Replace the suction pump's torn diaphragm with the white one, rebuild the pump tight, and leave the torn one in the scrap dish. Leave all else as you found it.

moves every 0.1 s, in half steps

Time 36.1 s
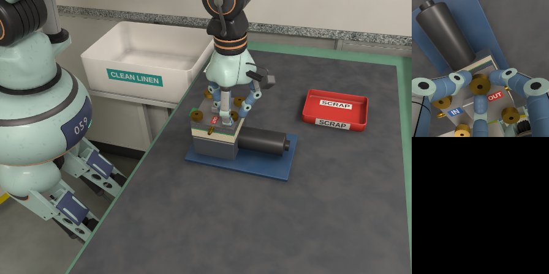C541 R505617403500600500402500478024t500480647i518510647m482511646e441503430

R498500501500496500500t500500499i495498500m504498500
R500500500500488500500t500500499i499500500m504498500
R500500500500450500500t500506498i495497498m503498499
R500500500498410501500t500513495i488493493m510494494
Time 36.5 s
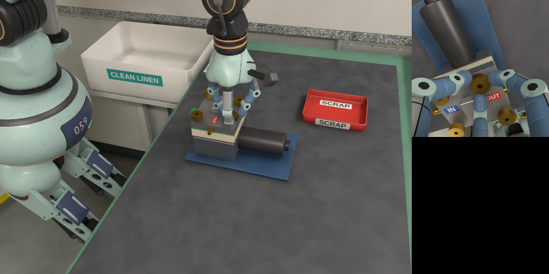C541 R505617403500600500408500461022t500480647i516510647m483509647e441503430

R500500500498394501500t500517493i482488489m517491490
R500500500500392500500t500518491i480487487m519490488
R500500500500390500500i481486488
R500500500500388500500
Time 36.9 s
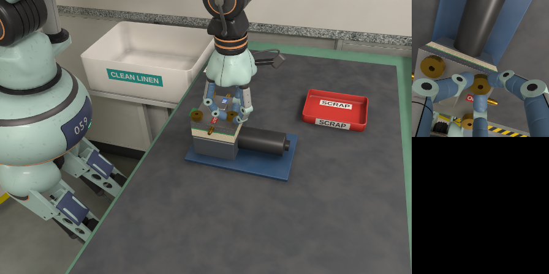C541 R505617403500600500465500406019t500483646i515510646m484509646e441503430

R500500500500388500500
R499500498500390500500
R499500498500388500500
R500500500498390501500
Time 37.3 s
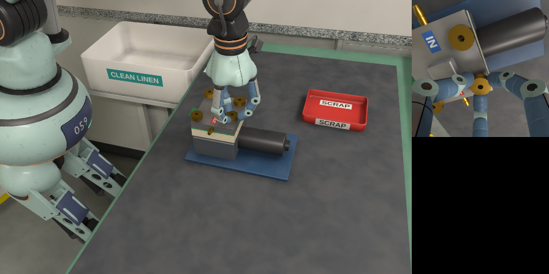C541 R505617403500600500547500412019t500483646i515509646m485509646e441503430

R500500500498390501500
R500500500500390500500
R500500500500392500500
R500500500499392498500t500516492i482485488
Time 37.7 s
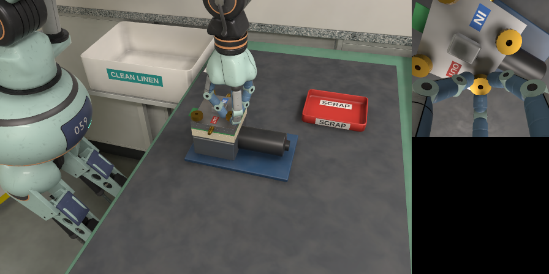C541 R505617403500600500597500475019t500483646i515509646m485509646e441503430

R500500500500390500500
R500500500498388501500
R500500500498388501500
R500500500500390500500
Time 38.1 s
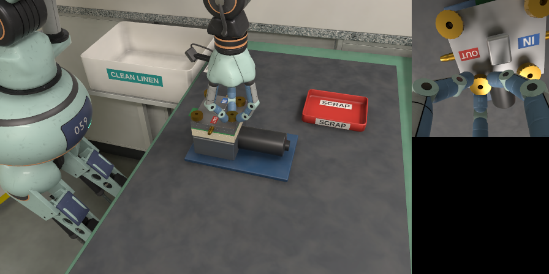C541 R505617403500600500583500555019t500483646i515509646m485509646e441503430

R500500500500390500500
R500500500500388500500
R500500500500388500500
R500498500499390498500
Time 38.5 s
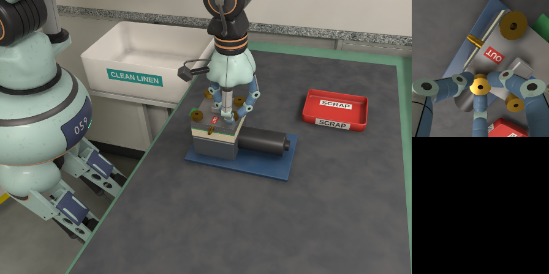C541 R505617403500600500515500599019t500483646i515509646m485509646e441503430

R500498500499390498500
R500498500500390500500
R500498500500390500500
R500498500500398500500
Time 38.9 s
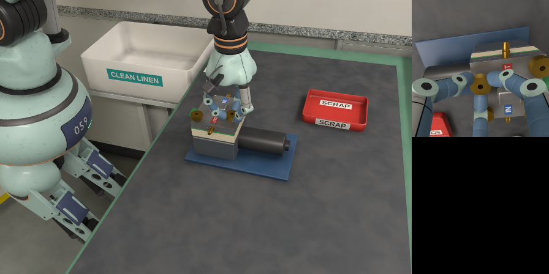C541 R505617403500600500437500578019t500483646i515508646m485509645e441503430

R500498500498436501500
R500500500
R500500500500496500500t500514494i484487490m515492492
Rt500512495i487489492m512493494
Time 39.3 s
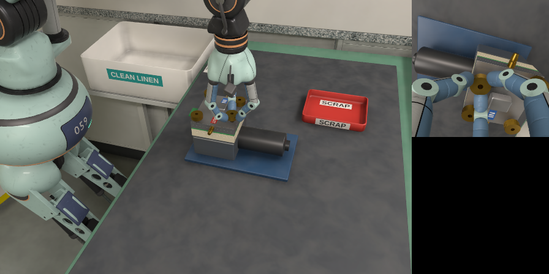C541 R505616403500600500417500556019t500483647i516508646m485509645e441503430

hold
R500496503500504500500
R501480507500516500500
R503464516500532500500
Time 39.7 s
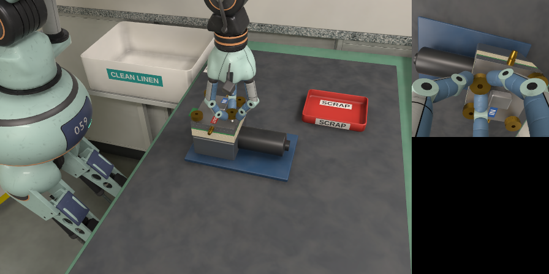C541 R505615404500600500420500561019t500482647i516508646m485509645e440502431

R507468549500560500500
R515482585500584500500t500514494i485490491m512492493
R517494604500592500500t500515493i483489490m514491492
R518500608502594499500t500517492i481487488m516490491
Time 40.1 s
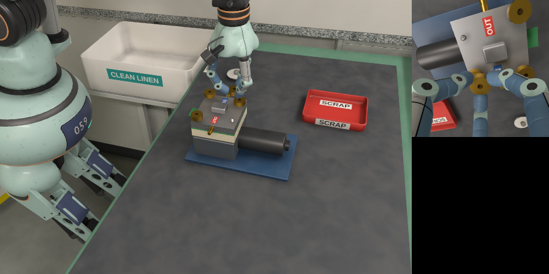C541 R507610417500600499457500590019t500482647i516508646m485509645e438499438

R518506608502596499500t500518491i481487487m517489490
R517516604503596500500
R517542594503598500500
R515568582502598499500
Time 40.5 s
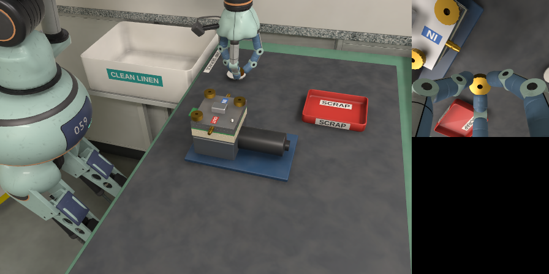C541 R512615442500600499536501593019t500482647i515508646m485509645e442501445

R513580571502596499500
R510586565503596500500
R507588549503596500500
R506584532502592499500
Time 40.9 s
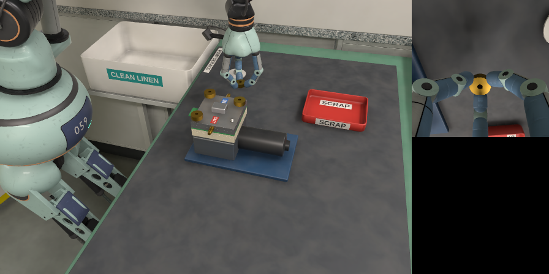C541 R514633456499600500589501546019t500482647i515508646m485509645e452510451

R503568516502576499500
R501544504502554499500
R500520500500528500500
R499506498t500515493i484488490m514491492
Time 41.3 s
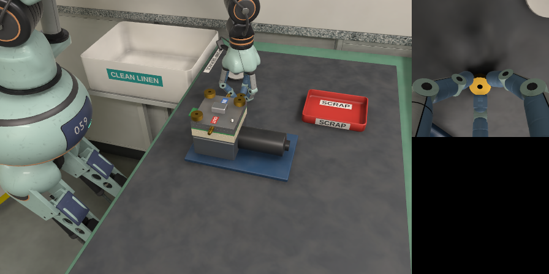C541 R514644458499600500600501506019t500482647i515508646m485509645e458516452

Rt500513494i488490492m511493494
R500500500502500499500
hold
hold
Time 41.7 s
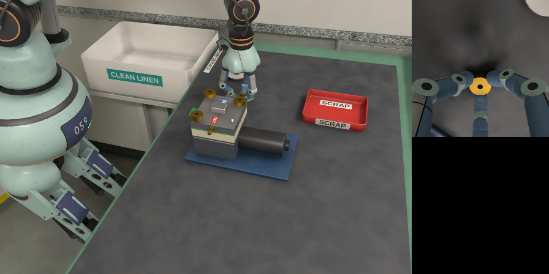C541 R514644458500600500600500505019t500482647i516508646m485509645e458515452

hold
hold
R500502500
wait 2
Rt500510495i489492494m509494495
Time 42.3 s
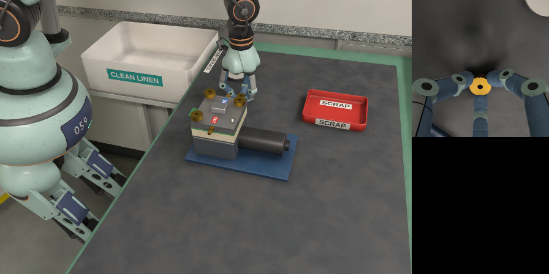C541 R514644458500600500600500505019t500482647i516508646m485509645e458515452

Rt500504499i496497499m503498499
Rt500499500i501500500m499500500
R500500500500502500500t500497500i503501500m497501500
R500484500500516500500t500496500i504502500m496502500
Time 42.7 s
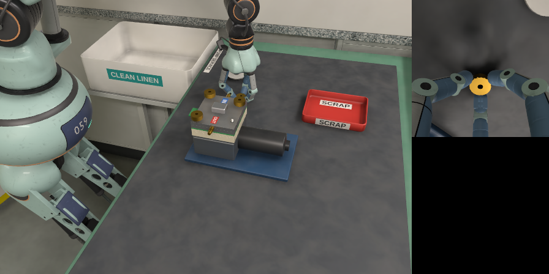C541 R514644458500600500600500505023t500480647i517509646m483510646e458515452

R499466498500534500500
R496448495500568500500t500497500i501501500m499501500
R492442488500598500500i500501500
R486440478500610500500i500501500m500500501
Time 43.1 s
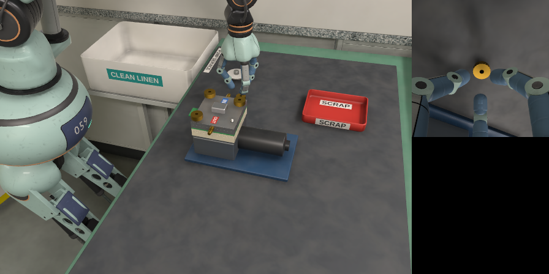C541 R513634457500600500591500457029t500477647i520511646m481511646e452509451

R478440468501614502500
R473442462501614502500m499500500
R473444460500612500500m499500500
R473444460500612500500
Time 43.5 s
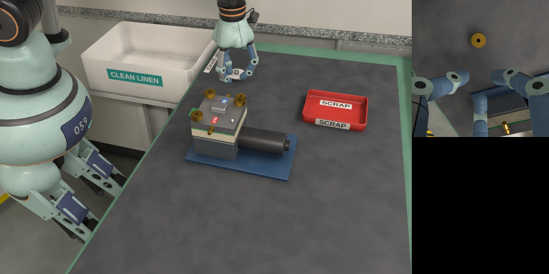C541 R508621449500600500527500404030t500476647i520511647m480511646e443501448

R474446457501614502500
R468460451501612502500
R466470445498614501500
R461480442500614503500
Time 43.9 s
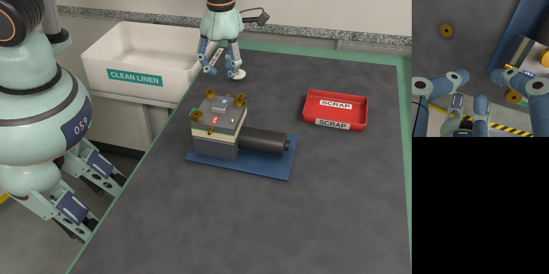C541 R503612440501600500454501411030t500476647i520511647m480511646e433495444

R462490443501614502500
R468496451500614500500
R476496463498604501500
R487498479498564501500
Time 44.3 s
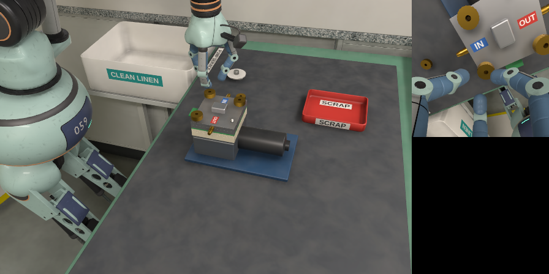C541 R494610427500600500401500486030t500476647i520511647m480511646e428492441

R498500494500522500500
hold
hold
R500522500
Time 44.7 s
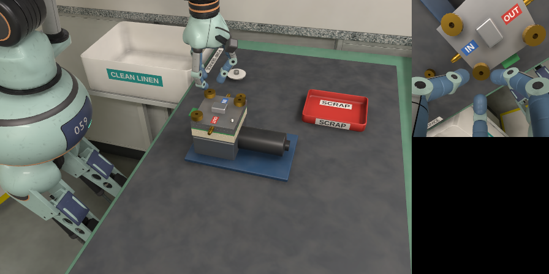C541 R494610427500600500400500496030t500476647i520511647m480511646e428492441

R499542498
R499542498
R500528500
R500514500
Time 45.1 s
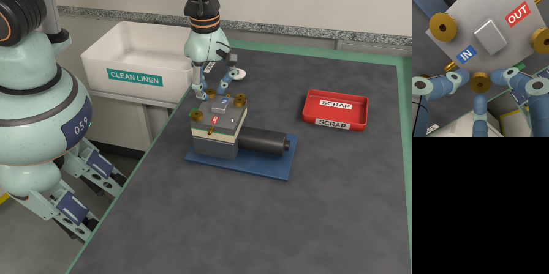C541 R494617426500600500400500496030t500476647i520511647m480511646e433495440

R500504500
hold
hold
Rt500506499i496498500m504498500
R500500500500498500500
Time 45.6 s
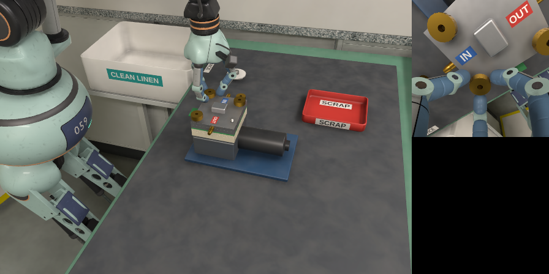C541 R494618426500600500400500495026t500479647i518511647m481511647e433495440

R500500500500496500500t500506500i496498500m504498500
R500500500500488500500t500499500i496498500m504498500
R500500500498452501500t500499500i499500500m502499500
R500500500498412501500t500508497i492495496m509495496
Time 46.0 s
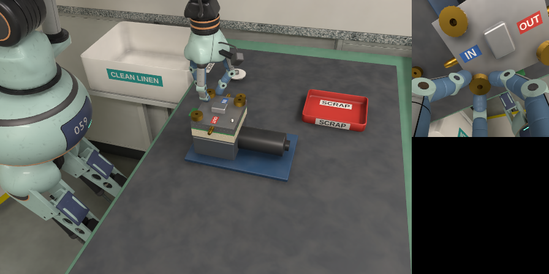C541 R494618426500600500405500469023t500479647i516511647m483509647e433495440

R503500500500394500500t500516494i485490491m516492491
R503500500500392500500t500519491i478486486m521488486
R500500500500390500500i478485485m522488485
R500500500500392500500t500517491
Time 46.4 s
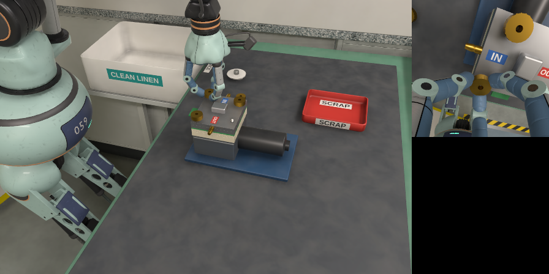C541 R494618426500600500457500410019t500483646i514511646m484508646e433495440

R500498500500392500500m522489486
R500498500500390500500i480485486
R500498500500390500500
R500498500500390500500
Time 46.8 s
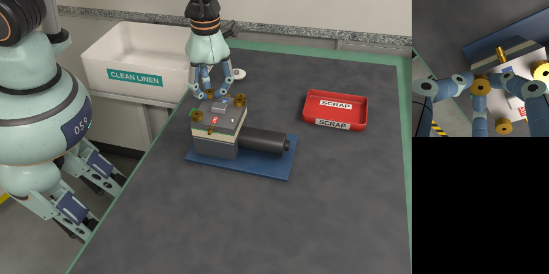C541 R494618426500600500538500407019t500483646i514511646m484508646e433495440

R500498500500390500500
R500498500500392500500i480484486m523490486
R500498500500392500500
R500498500499392498500
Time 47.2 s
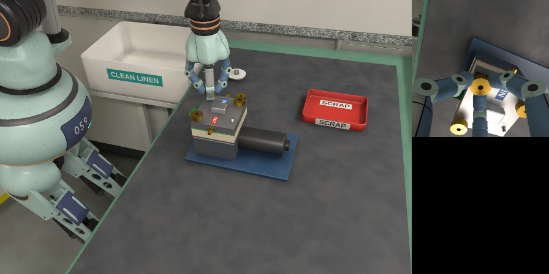C541 R494618426500600500594500465019t500483646i514510646m485508646e433495440

R500498500499392498500
R500498500498392501500
R500498500498390501500
R500498500500392500500
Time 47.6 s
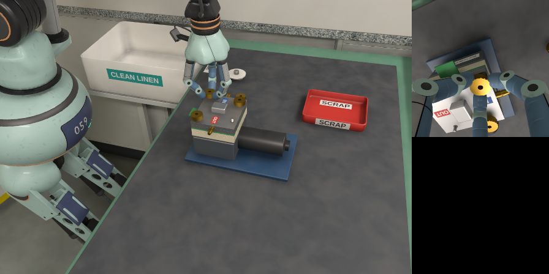C541 R494618426500600500590500545019t500483646i514510646m485508646e433495440

R500498500500390500500
R500498500500392500500
R500498500500392500500
R500498500499390498500
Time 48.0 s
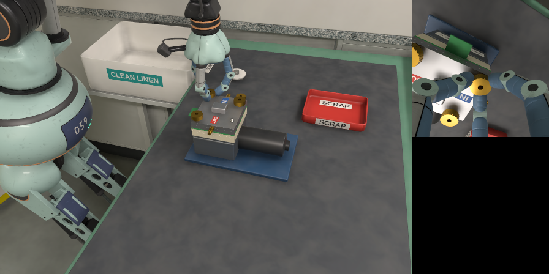C541 R494618426500600500528500596019t500483646i514510646m485508646e433495440

R500498500499392498500
R500498500498392501500m523491486
R500498500498390501500
R500498500500390500500
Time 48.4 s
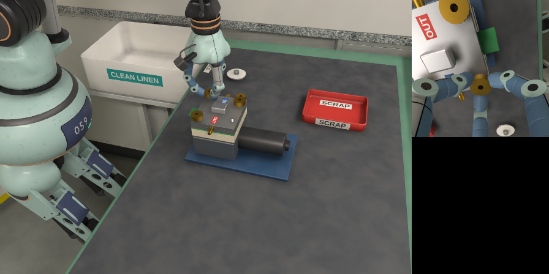C541 R494618426500600500448500586019t500483646i514510646m485509646e433495440

R500498500500392500500
R500498500500398500500
R500498500500436500500i480486487m522490487
R500498500500478500500
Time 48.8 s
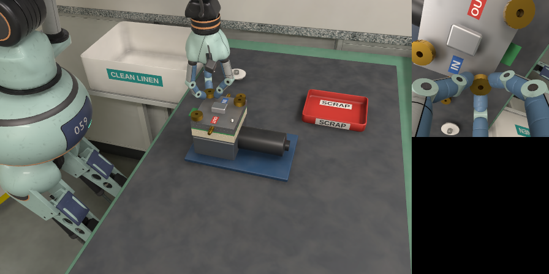C541 R494618426500600500410500544019t500483646i514510646m485509646e433495440

hold
Ri479486486
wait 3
R500496500
hold
hold
Rt500513493i484489490m517492490
R500496500500510500500t500505498i494496497m506497497
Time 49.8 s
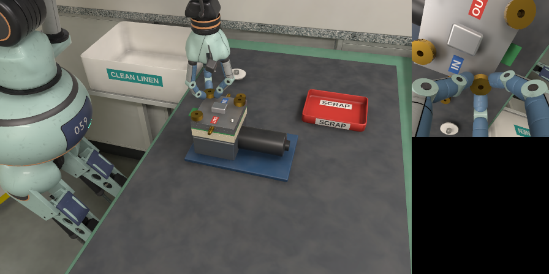C541 R494618426500600500410500544019t500483646i515511646m485509646e433495440

R500496500500550500500t500499500i501500500m499501500
R499498498502590499500t500497500i502501500m497501500
R499498498502608499500t500496500i503502500m496502500
R498498501500610500500
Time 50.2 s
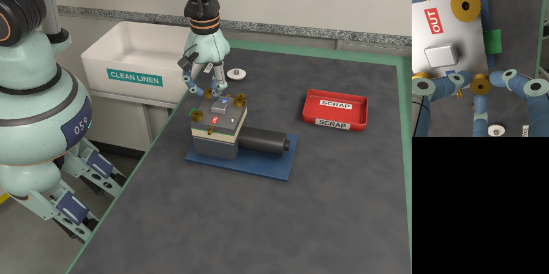C541 R494618426500600500456500590026t500479647i518512647m482511646e433495440

R500500500500610500500t500498500
R500500500500610500500t500498500i501500500
R500500500501610502500i501500500m499500500
R500500500501610502500i501499500
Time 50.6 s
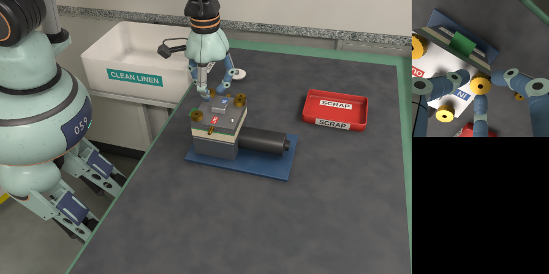C541 R494617426500600500537500593030t500477647i519512647m480512646e433495440

R500500500500612500500
R500500500500610500500
R500500500502612499500
R500500500502610499500
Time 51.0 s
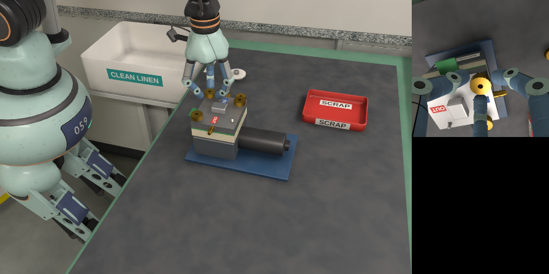C541 R494618426500600500590500544030t500477647i520512647m480512646e433495440

R500500500500610500500
R500500500500610500500
R500500500500610500500
R500500500502610499500
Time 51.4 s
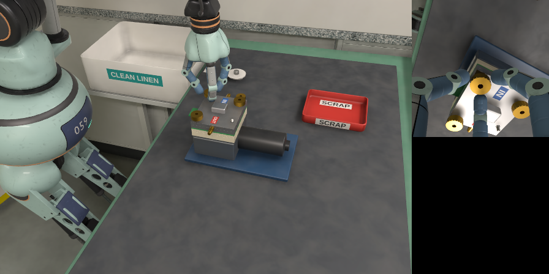C541 R494618426500600500589500454030t500477647i520512647m480512646e433495440

R500500500502612499500
R500500500500610500500
R500500500501610502500
R500500500502612499500
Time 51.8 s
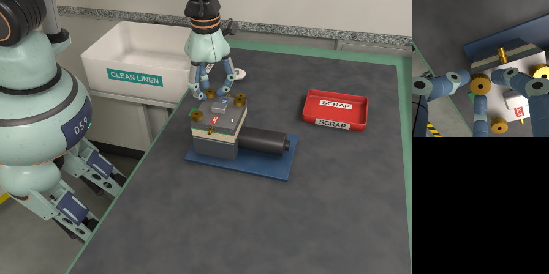C541 R494618426500600500525500403030t500477647i520512647m480512646e433495440

R500500500500610500500
R500500500500610500500
R500500500500612500500
R500500500502612499500
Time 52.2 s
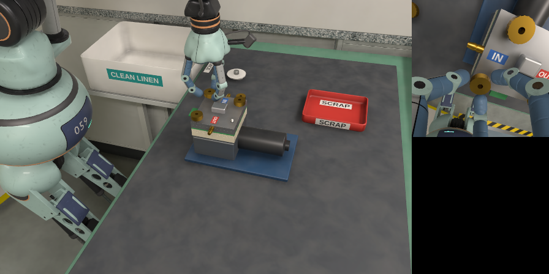C541 R494618426500600500444500417030t500477647i520512647m480512646e433495440

R500500500502610499500
R500500500500602500500
R500500500500564500500
R500500500500522500500
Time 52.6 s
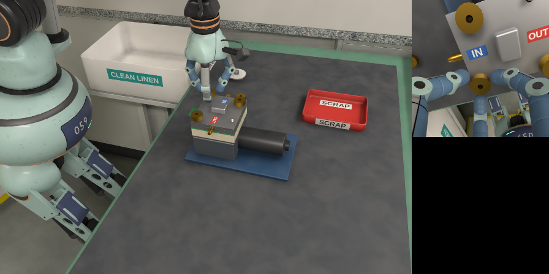C541 R494618426500600500407500462030t500477647i520512647m480512646e433495440

hold
R500500500500500500500
Rt500505500i496497500m504498500
hold
R500500500500498500500t500505500i495497500m504498500
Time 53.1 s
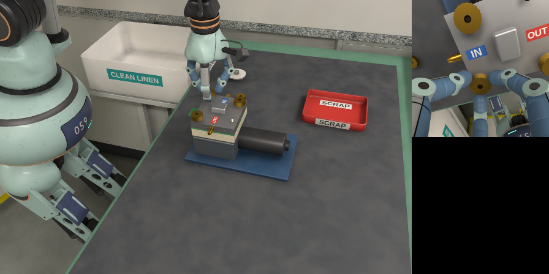C541 R494618426500600500407500462023t500480647i517510647m483510646e433495440

R500500500500496500500t500505500i495497500m504498500
R500500500500486500500t500501499i498499499m501499499
R500500500500450500500t500507497i491495495m508495496
R500500500498412501500t500513493i484490490m516491491
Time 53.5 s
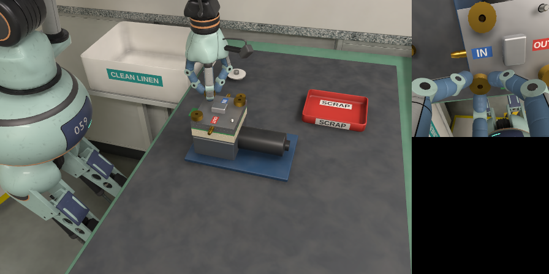C541 R494618426500600500421500439020t500482647i515509647m483509646e433495440

R500500500498394501500t500517492i480487487m520489488
R500498500500390500500m520490489
R500498500500388500500
R500498500500388500500
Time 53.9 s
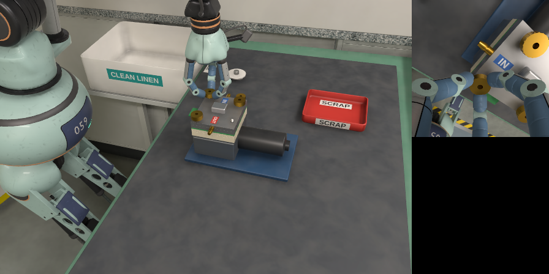C541 R494618426500600500492500400019t500483646i515509646m484508646e433495440

R500498500500390500500
R500498500500390500500
R500498500500390500500
R500498500500390500500
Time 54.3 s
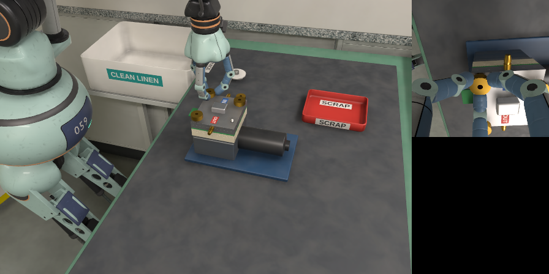C541 R494618426500600500568500427019t500483646i515509646m484508646e433495440

R500498500500390500500
R500498500499388498500
R500498500499392498500i482487488m520491488
R500498500498388501500
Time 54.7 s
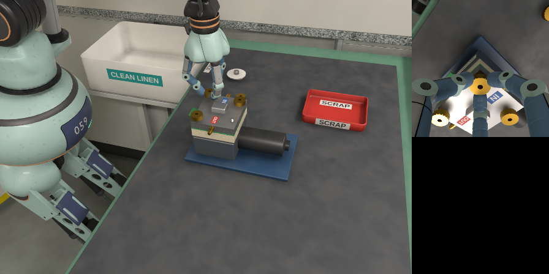C541 R494618426500600500600500501019t500483646i515509646m485509646e432495440

R500498500498390501500
R500498500500390500500
R500498500500388500500
R500498500500390500500
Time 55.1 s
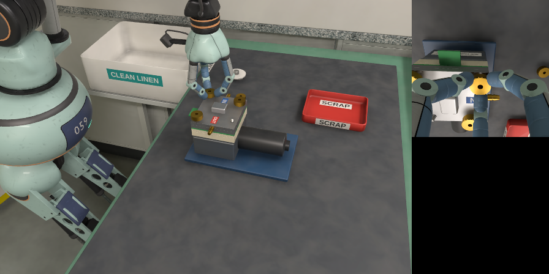C541 R494618426500600500566500575019t500483646i515508646m485509646e433495440

R500498500500390500500
R500498500499390498500
R500498500499388498500
R500498500498388501500
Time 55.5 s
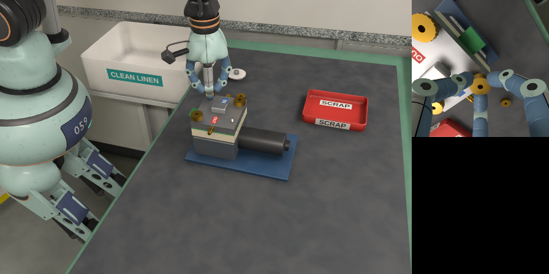C541 R494618426500600500489500599019t500483646i515508646m485509646e432495440

R500498500498390501500
R500498500500390500500
R500498500500388500500m518490489
R500498500500398500500
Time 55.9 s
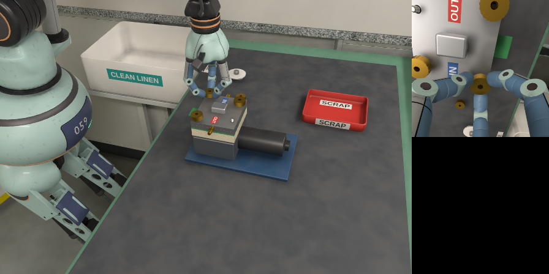C541 R494617426500600500419500558019t500483646i515508646m485509646e433495440

R500498500500436500500
hold
hold
hold
R500498500500502500500t500508496i490493495m510495495
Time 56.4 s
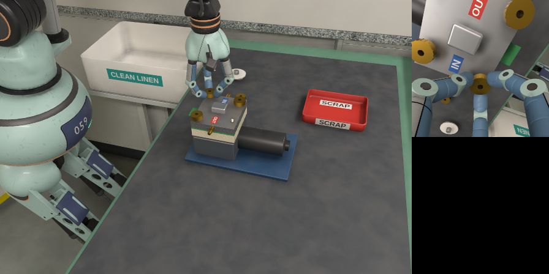C541 R494617426500600500409500542019t500483646i515508646m485509646e433495440

R500498500500512500500t500501500i499500500m501500500
R500500500500550500500t500498500i502501500m498501500
R500500500502588499500t500496500i503502500m496502500
R500500500502606499500
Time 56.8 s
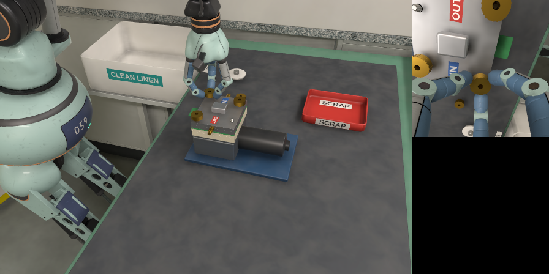C541 R494617426500600500431500572024t500480647i518509647m483511646e432495440

R500500500500610500500
R500500500500612500500t500499500i502501500m499500500
R500500500500610500500t500499500
R500500500500610500500t500499500i501501500m499500500
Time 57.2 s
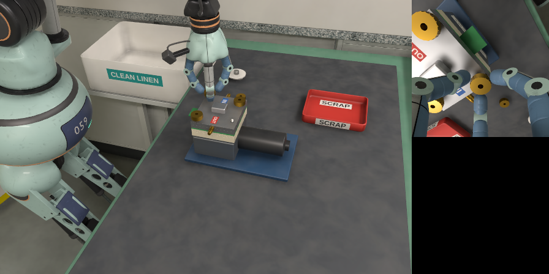C541 R494617426500600500506500600029t500478646i520511647m481511646e432495440

R500500500501610502500t500499500
R500500500503610500500
R500500500502610499500
R500500500500612500500
